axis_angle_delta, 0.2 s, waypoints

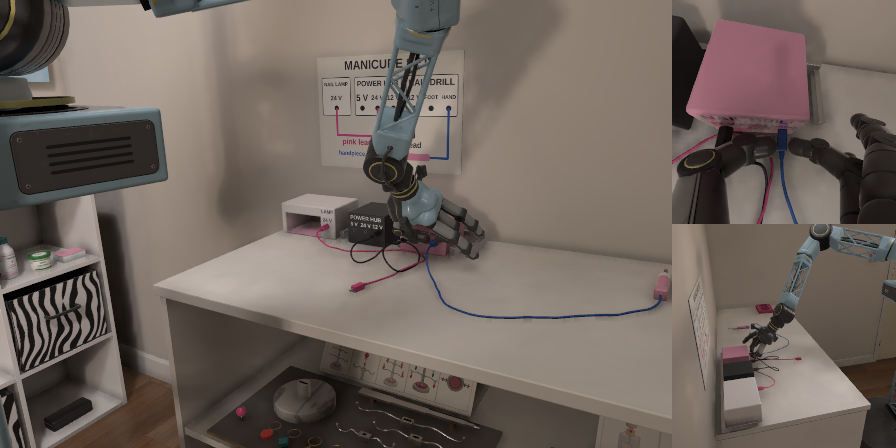R 873 -15 43, 63 0 -78, 17 -98 13, 12, tips 0 -20 157, 30 95 176, 0 15 160, -30 95 177. Base. Camera -128 -655 420, 70 66 -27, 68 -73 -4

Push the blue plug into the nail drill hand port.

position: -2.0 -0.1 2.8; rotation: 0.00 0.00 1.00 3.5; gripper: 2.7; thumb: 0.0 -0.7 0.0; index: 0.0 2.0 -1.1; middle: 0.0 0.8 0.0; ring: 0.0 2.1 -1.2
base: 0.0 0.0 0.0
